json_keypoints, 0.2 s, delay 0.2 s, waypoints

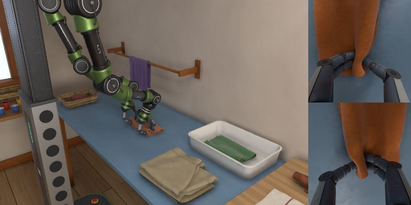R 438 -132 19, 19 12 -98, 98 -7 18, 14, tips 0 -12 139, 12 18 143, -12 20 143. L 450 53 18, 17 -16 -97, -98 7 -18, 15, tips 0 12 139, 12 -19 143, -12 -22 143. Base. Camera -388 -1349 811, 54 75 -38, 80 -60 -3
{"right": {"points": [415.2, -146.1, 135.6, 420.9, -130.5, 15.5, 454.2, -132.9, 21.6], "thumb": [0.0, -12.0, 139.3], "index": [11.5, 18.3, 143.4], "middle": [-11.5, 19.7, 143.4]}, "left": {"points": [430.5, 72.2, 134.8, 433.1, 54.4, 14.8, 467.8, 52.0, 21.1], "thumb": [0.0, 12.3, 139.0], "index": [11.5, -18.8, 143.4], "middle": [-11.5, -21.5, 143.3]}, "base": [0.0, 0.0, 0.000]}

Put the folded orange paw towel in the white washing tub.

{"right": {"points": [411.4, -146.9, 133.0, 411.9, -130.9, 11.0, 464.3, -134.7, 22.6], "thumb": [0.0, -25.7, 145.1], "index": [11.5, 24.2, 146.2], "middle": [-11.5, 24.9, 146.6]}, "left": {"points": [426.2, 72.3, 132.5, 428.9, 55.2, 11.6, 473.0, 52.0, 21.5], "thumb": [0.0, 22.2, 145.0], "index": [11.5, -22.2, 146.5], "middle": [-11.5, -21.6, 146.3]}, "base": [-0.4, 0.0, 0.000]}
